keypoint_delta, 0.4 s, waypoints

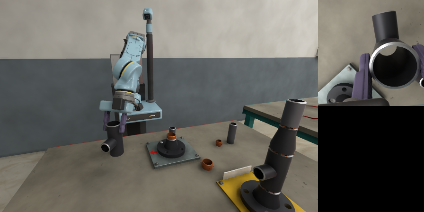R -127 219 419, -10 90 -42, -97 1 25, 48. Base. Camera 406, 0 32 95, 100 0 0

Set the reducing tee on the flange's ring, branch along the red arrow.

R609478535426501504477501553 B500500500
